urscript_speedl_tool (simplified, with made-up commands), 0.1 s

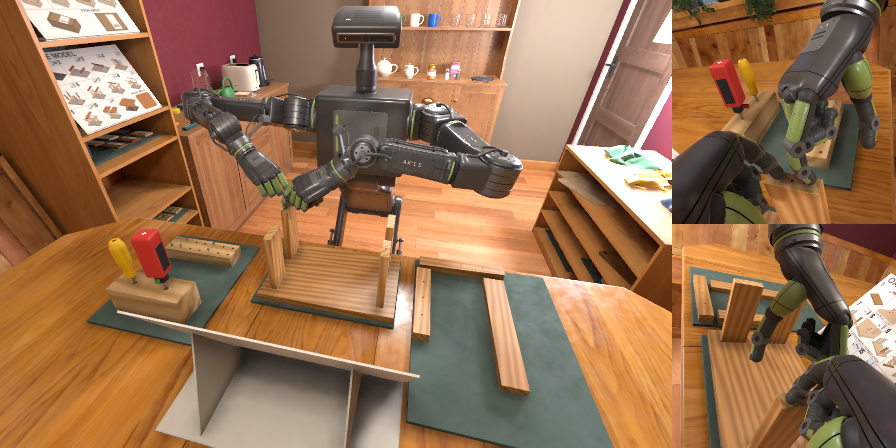R -152 426 781, 29 95 9, 64 -12 -76, 46, tips 13 6 122, 15 89 121, 7 44 74, -10 40 66, -21 39 60. L -91 425 731, -27 90 33, 90 13 41, 47, tips 15 -5 124, 15 -90 125, 6 -44 74, -10 -41 66, -21 -39 59. Base. Camera 1397, 0 56 83, 100 0 0

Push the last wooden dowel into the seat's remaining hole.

right: speedl(in_tool([-0.003, -0.007, 0.032, 0.00, -0.02, 0.00]), a=5)
right: rq_move(134)
right: set_thumb([0.000, 0.000, 0.000])
right: set_index([0.000, 0.000, 0.000])
right: set_middle([0.000, 0.000, 0.000])
right: set_ring([0.000, 0.000, 0.000])
right: set_little([0.000, 0.000, 0.000])
left: speedl(in_tool([-0.010, 0.014, 0.038, 0.00, 0.00, 0.00]), a=5)
left: rq_move(135)
left: set_thumb([0.000, 0.000, 0.000])
left: set_index([0.000, 0.000, 0.000])
left: set_middle([0.000, 0.000, 0.000])
left: set_ring([0.000, 0.000, 0.000])
left: set_little([0.000, 0.000, 0.000])
set_base([0.000, 0.000, 0.00])
